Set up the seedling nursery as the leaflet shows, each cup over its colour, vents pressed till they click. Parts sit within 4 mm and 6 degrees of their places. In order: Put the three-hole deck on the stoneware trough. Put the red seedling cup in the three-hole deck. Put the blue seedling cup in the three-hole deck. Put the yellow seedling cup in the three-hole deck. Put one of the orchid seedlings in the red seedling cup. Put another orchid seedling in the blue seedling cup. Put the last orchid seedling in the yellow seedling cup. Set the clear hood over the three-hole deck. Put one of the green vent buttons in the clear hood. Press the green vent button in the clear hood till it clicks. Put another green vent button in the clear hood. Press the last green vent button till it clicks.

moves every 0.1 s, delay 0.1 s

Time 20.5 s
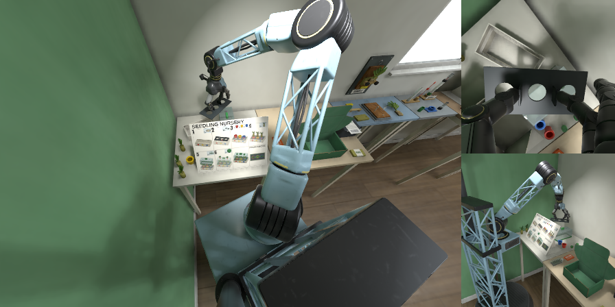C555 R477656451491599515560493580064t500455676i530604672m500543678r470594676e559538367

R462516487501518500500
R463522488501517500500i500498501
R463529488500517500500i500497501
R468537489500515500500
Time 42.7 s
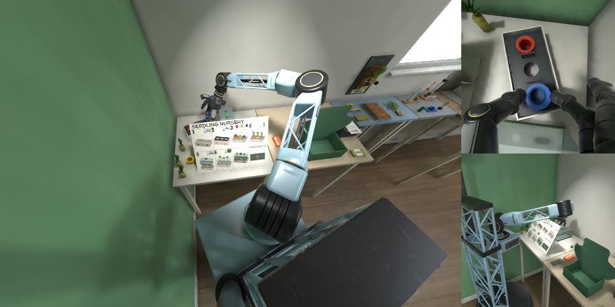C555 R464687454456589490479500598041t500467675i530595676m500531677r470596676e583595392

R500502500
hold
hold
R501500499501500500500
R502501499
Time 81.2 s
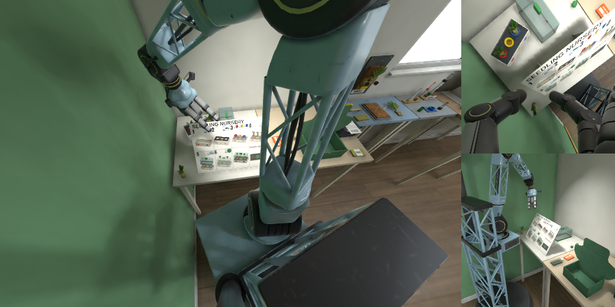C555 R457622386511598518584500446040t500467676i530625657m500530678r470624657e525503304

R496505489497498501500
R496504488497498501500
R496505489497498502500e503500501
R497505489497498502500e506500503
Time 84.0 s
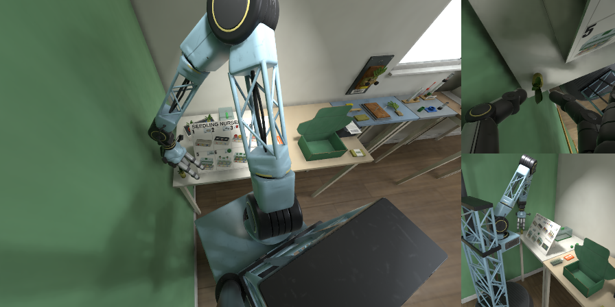C555 R433685354498600495594500466039t500468676i530624657m500530678r470624657e509526353

R500525500
R500523500
R500519500
R500513500
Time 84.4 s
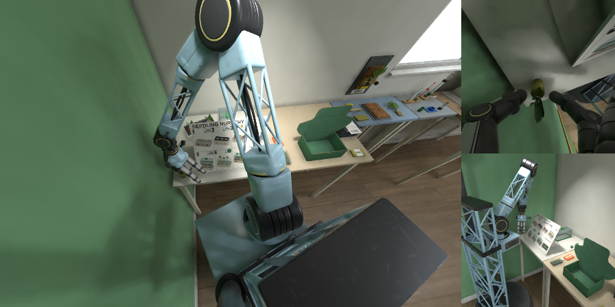C555 R433695354498600495594500466039t500468676i530624657m500530678r470624657e502531357

R500507500
R501503500
hold
hold
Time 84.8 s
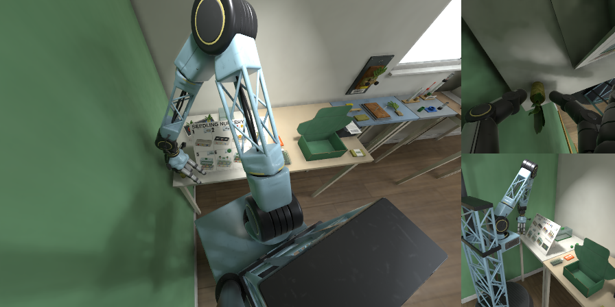C555 R433698354498600495594500466039t500468676i530624657m500530678r470624657e499533358

hold
Rt500503500m500497500
Rt500507500m500494500
Rt500510500m500491500
Rt500501500m500499500
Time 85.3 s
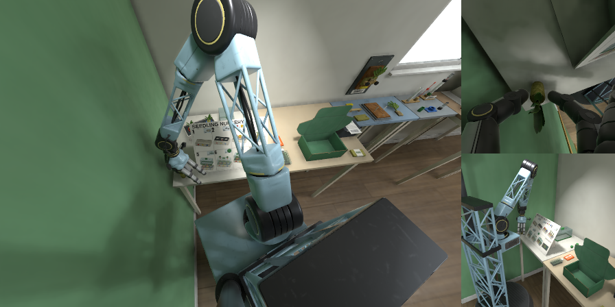C555 R433698354498600495594500466031t500472676i530624657m500526678r470624657e499533358

Rt500505499i500498501m500492498r500497502
Rt500510497i500495504m500485495r500494505
Rt500514495i500493506m500480493r500492506
Ri500492506r500492506
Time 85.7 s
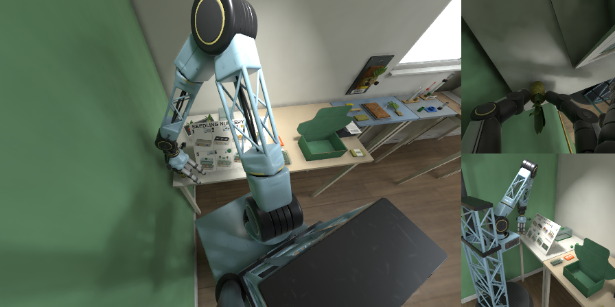C555 R433698354498600495594500466023t500476676i530621660m500522677r470620660e499533358

R500497500t500513495i500492506m500481493r500492506
R500491500i500492506r500492505
R500481500i500492505r500492505
R501469501i500492505r500492505
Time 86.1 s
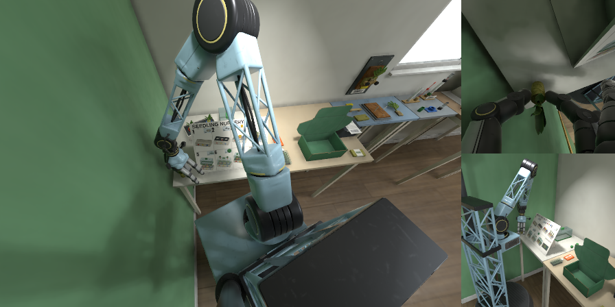C555 R433696354498600495594500466022t500477675i530611668m500522677r470610667e500532357

R501459503500501500500t500512496i500492505r500493504
R502452506500502500500i500492505r500493504
R502448509499504500500r500494504
R502447513499505500500r500495503e528479475
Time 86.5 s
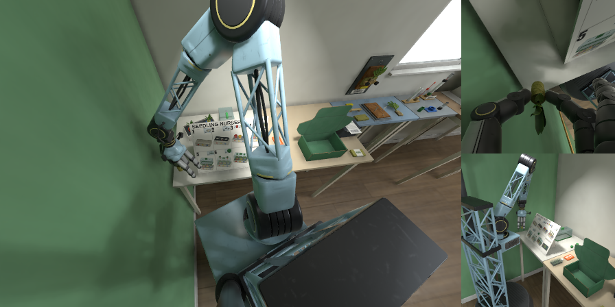C555 R434677356498600496593500464022t500477675i530601674m500522677r470601673e511524351

R503449519499507500500i500499500r500494503
R503452523500509499500
R503454528500511499500i500499500
R503456531499512500500i500497501
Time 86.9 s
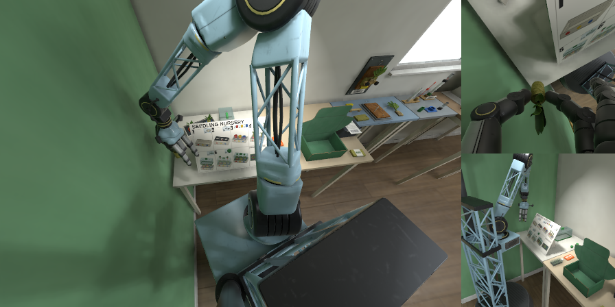C555 R435656364498600496588500453022t500477675i530599675m500522677r470595676e522515339

R503460536499513500500e519500501
R503464541500515500500i500497501e523508517
R504469546500517500500e525514528
R504473548500518500500e524519535
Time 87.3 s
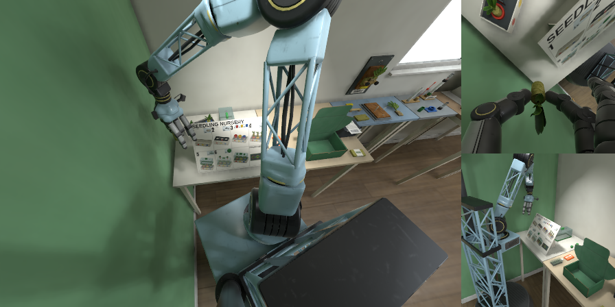C555 R436639380497600496577500436022t500477675i530595676m500522677r470595676e530514338

R504479551500518500500e520523538
R504486554500518500500e510521531
R504493554500519500500
R505499554500519500500
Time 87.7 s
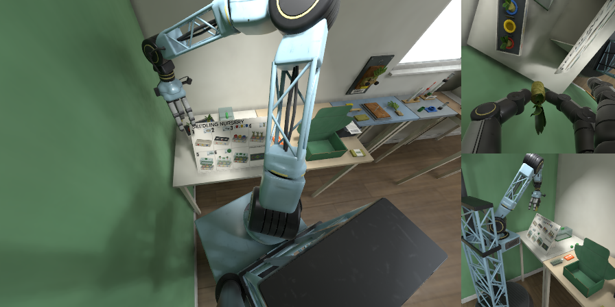C555 R438630402496600496557500418022t500477675i530595676m500522677r470595676e538522352

R507507553501518500500
R510516553501516500500
R511523548501514500500
R512530544501512500500
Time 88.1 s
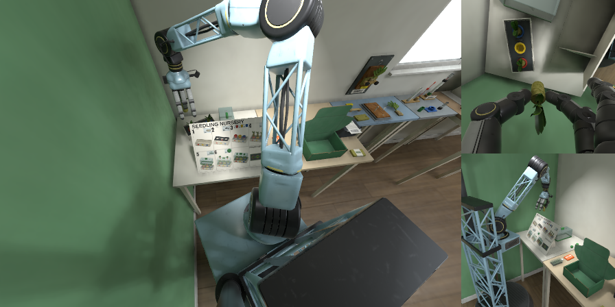C555 R441634424495600497535499406022t500477675i530595676m500522677r470595676e536529362

R512537538501510500500
R512542532501507500500
R511546527501504500500
R510550521
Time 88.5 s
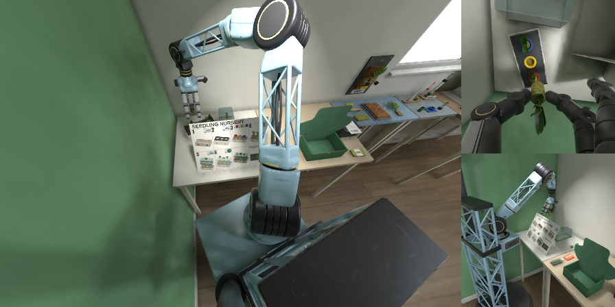C555 R447650439495600498522499403022t500477675i530595676m500522677r470595676e535539372

R507552515
R505552510
R503547506
R502540503
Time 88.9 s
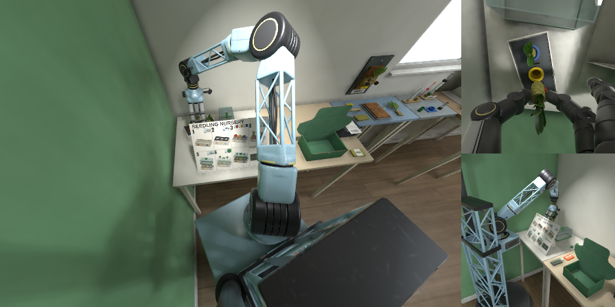C555 R449672445495600498522499402022t500477675i530595676m500522677r470595676e534550382

R501530501
R501519500501501500500
R500510500
hold
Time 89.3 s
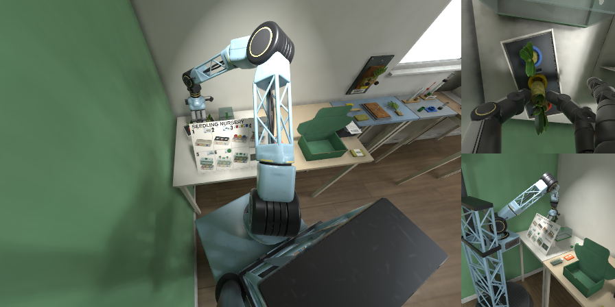C555 R450683446495600498521500402022t500477675i530595676m500522677r470595676e533556386

hold
hold
R500501500
R500502500500499500500
R500504500
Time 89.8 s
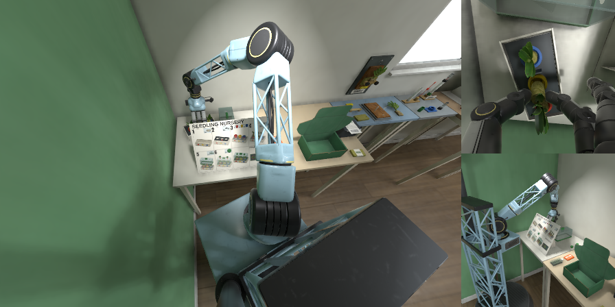C555 R450684446495600499521500402022t500477675i530595676m500522677r470595676e533557386

R500506500
R500509500
R500512500
R500513500
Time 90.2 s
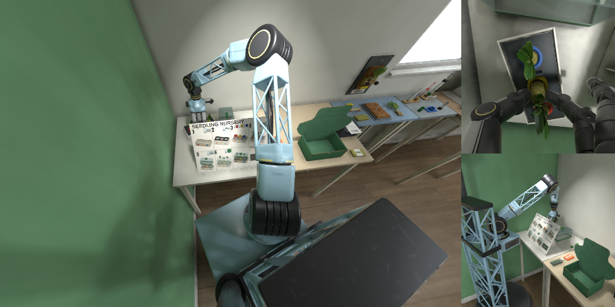C555 R450688446495600499522500402022t500477675i530595676m500522677r470595676e533558387

R499512500
R499508499
R500505499
hold
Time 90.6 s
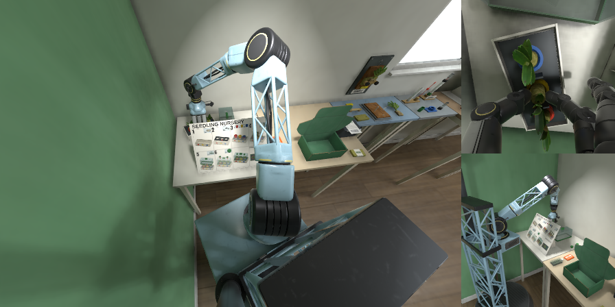C555 R450692446495600499522500402022t500477675i530595676m500522677r470595676e532561389

hold
hold
R500500500t500506498m500490497
Rt500501500m500499500
R500501500t500499500m500501500
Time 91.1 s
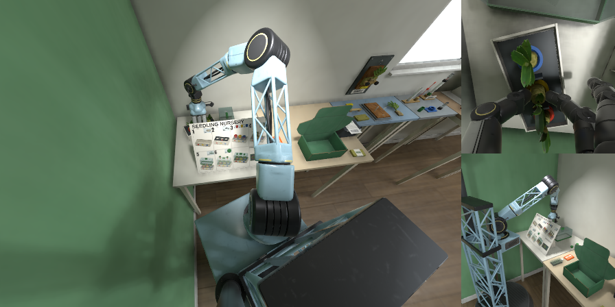C555 R450693446495600499522500402023t500476675i530595676m500522677r470595676e532561389

R500501500
Rt500499500
R500498500t500499500m500500499
R500493500t500495500i500502499m500504500r500502499
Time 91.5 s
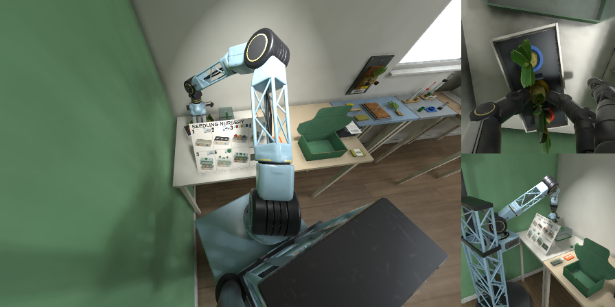C555 R450693446495600499522500402026t500475676i530595676m500524678r470595676e531561389

R501486500t500492500i500515492m500507500r500515492
R503476500500500499500i500517491r500517491
R505466501501500497500t500496500i500516490r500516490
R513460502501501493500t500499500i500515489r500515490
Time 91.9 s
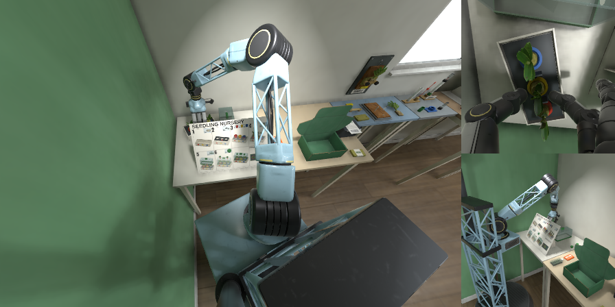C555 R450685446496600499522500402039t500468676i530609669m500530677r470609669e532558387

R522459503502501489500i500513490r500512491
R530465505503501486500r500508493
R535472506503502483500i500505496r500503497
R537480506503502482500r500503497
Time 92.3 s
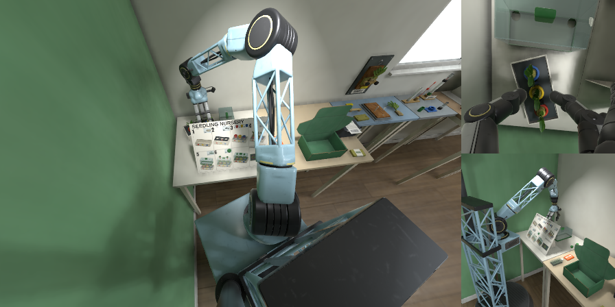C555 R461669448512599503520500402040t500467676i530623658m500531677r470620661e531548380

R537487507503502482500r500503497
R537493507503502481500
R537498507503502481500r500503497
R537503506504502481500r500503497
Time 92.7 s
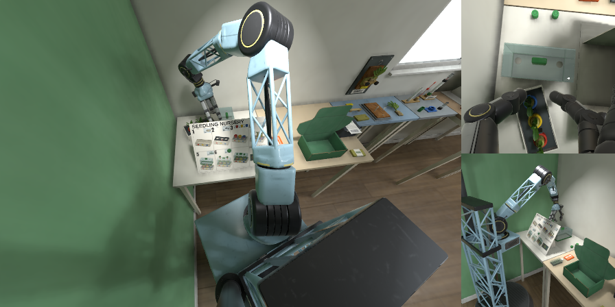C555 R477664451537593506518500402040t500467676i530625657m500531677r470618663e525544376

R536508506504502482500r500503497
R530514506503502485500
R522518504501501488500
R514516502501501492500
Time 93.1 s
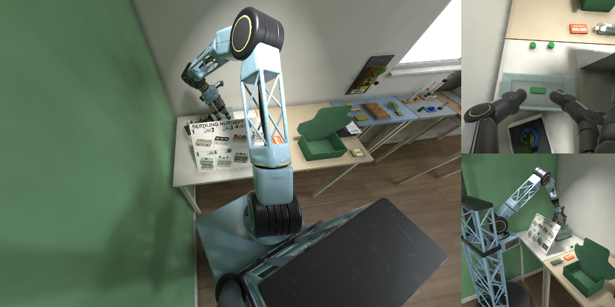C555 R492667453557582509515500401040t500467676i530625657m500531677r470616665e520546377

R506512501501500496500r500506495
hold
hold
R500500500r500505496
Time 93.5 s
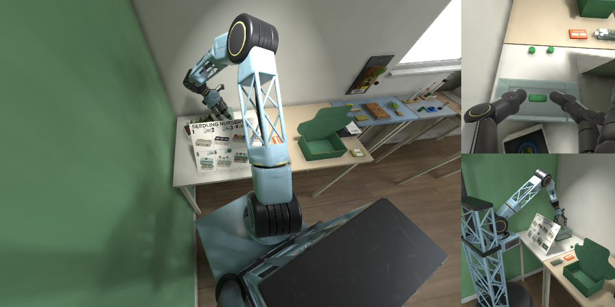C555 R495671454561579509515500401040t500467676i530625657m500531677r470618663e517549379

Rr500505496
R500501500t500497500m500503500r500505496
R500503499t500495500m500505500r500504496
R500507499t500495500
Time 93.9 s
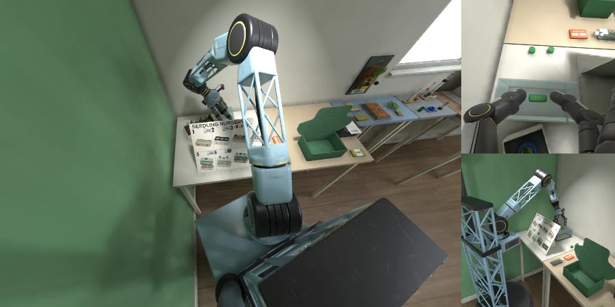C555 R495672454561579509515500401043t500466676i530625657m500532678r470623659e517549379

R500511499r500503497
R500514499
R500515499r500505496
R500514499
